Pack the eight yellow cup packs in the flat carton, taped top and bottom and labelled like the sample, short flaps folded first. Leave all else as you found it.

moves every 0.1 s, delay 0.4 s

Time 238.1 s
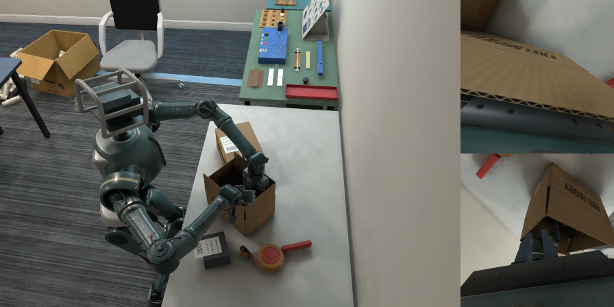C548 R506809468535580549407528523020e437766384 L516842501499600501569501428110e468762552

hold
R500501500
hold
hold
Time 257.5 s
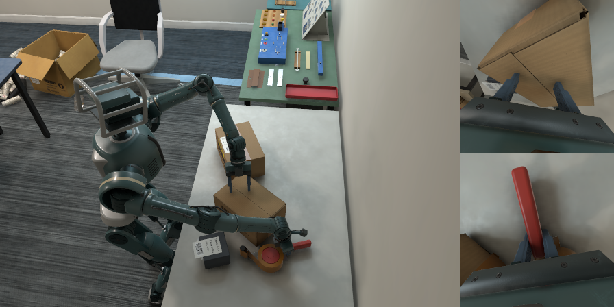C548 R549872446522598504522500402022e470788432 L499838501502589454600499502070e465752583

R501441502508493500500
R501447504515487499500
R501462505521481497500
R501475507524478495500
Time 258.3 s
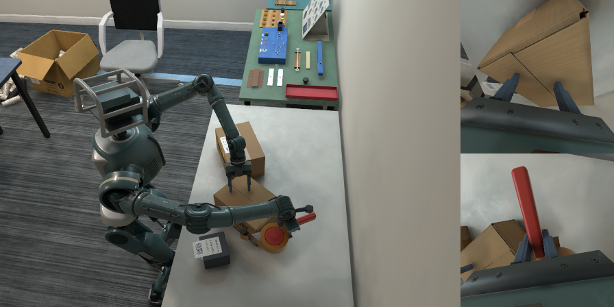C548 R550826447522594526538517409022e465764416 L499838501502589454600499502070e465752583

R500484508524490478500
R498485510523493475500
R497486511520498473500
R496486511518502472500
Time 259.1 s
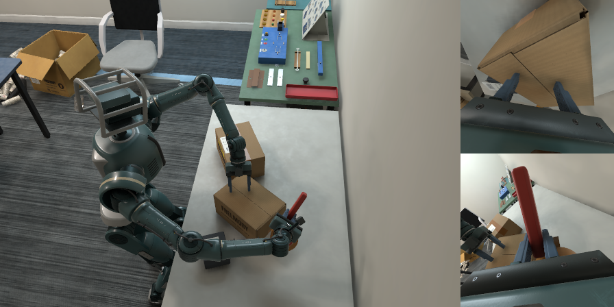C548 R549813454533536587584530455022e456785402 L499838501502589454600499502070e465752583

R490485515503517474500
R487484518501516478500
R491487513500510486500
hold
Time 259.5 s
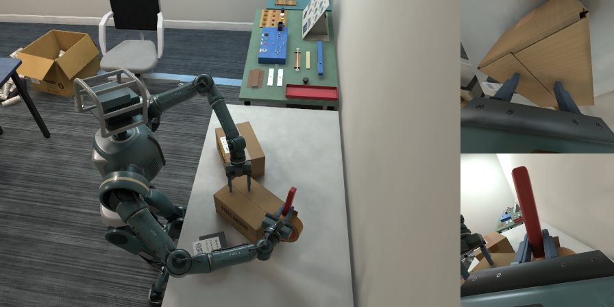C548 R547808459554500584584501446022e445799395 L499838501502589454600499502070e465752583

R501499500
hold
hold
hold
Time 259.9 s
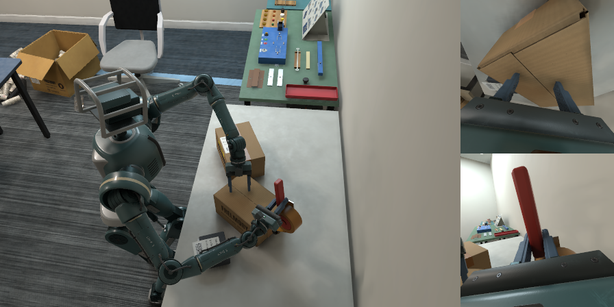C548 R542802465568480571568480430022e436813396 L499838501502589454600499502070e465753583

R501499499
hold
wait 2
R493503507
R487506514
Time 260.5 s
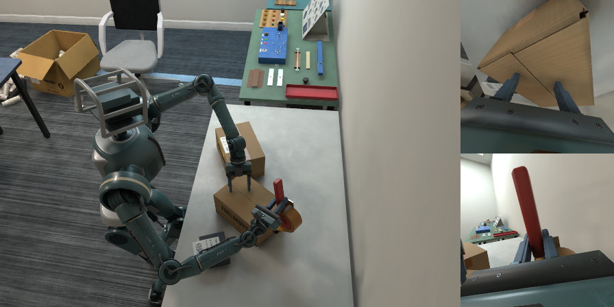C548 R542802465567480571568479430022e436814396 L499838501502589454600499502070e464752583

R486506515
R491502510
R493501508
R493499508
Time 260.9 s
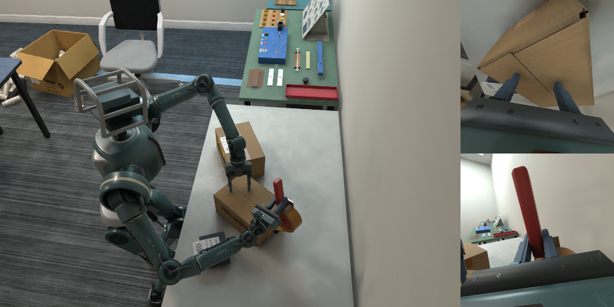C548 R541802466567480571568479430022e435814396 L499838501502589454600499502070e464752583

R495493507
R498485504
R499480503
R499480502
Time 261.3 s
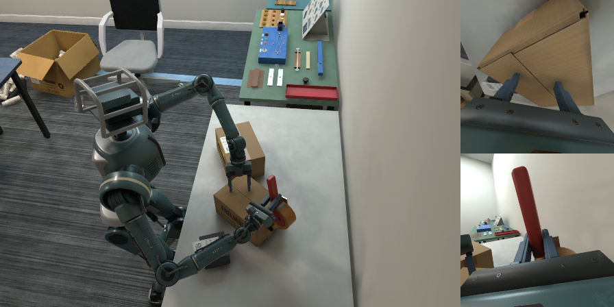C548 R536803470567480571567477430022e433817396 L499838501502589454600499502070e464752583

R500480502
R499481503
R496483506501499500500
R491484510499499498500
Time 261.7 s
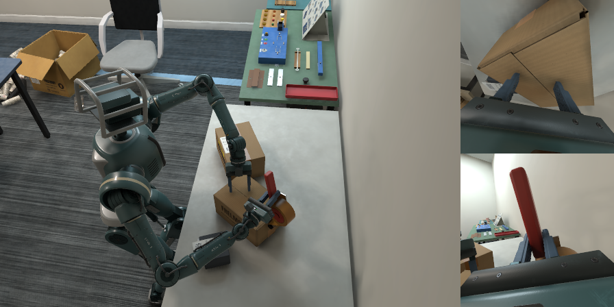C548 R535798471567480571567476430022e433814395 L499838501502589454600499502070e464752583

R488492514497500497500
R487500515497500497500
R487505515497500498500
R487506515497499497500
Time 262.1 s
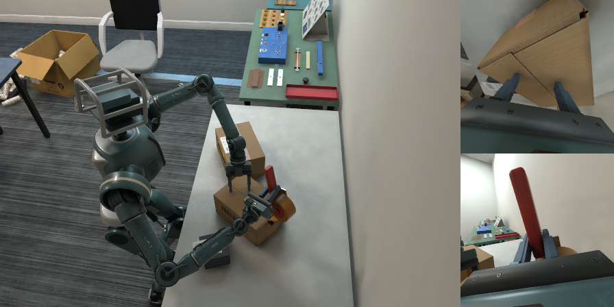C548 R535791472567480571567475430022e435810393 L499838501502589454600499502070e464752583

R486507516496499497500
R485507518496500498500
R483507519497500499500
R483507519497500498500
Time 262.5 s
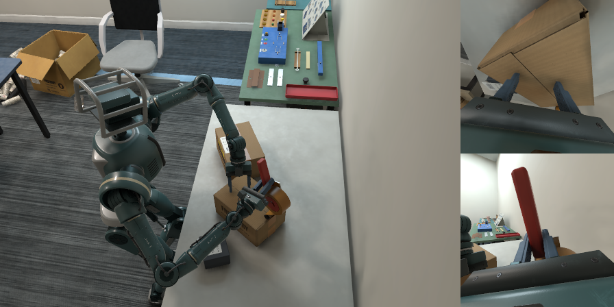C548 R529788478566479572565468431022e434810393 L499838501502589454600499502070e465753583

R483507519497500498500
R484507519497499499500
R484507519497499499500
R485507518497500499500
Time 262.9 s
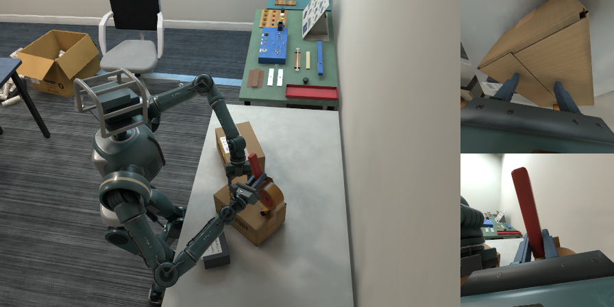C548 R522789485565480573563460433022e433812393 L499838501502589454600499502070e465753583

R490506512499500500500
hold
hold
hold
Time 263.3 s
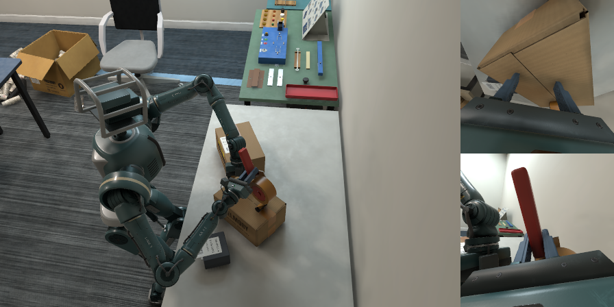C548 R514790493564481575561453436022e433814394 L499838501502589454600499502070e465753583

L497500499
L499491500500503503466
L510489509494511503500
L522494522489519503500
L528500531486524503500
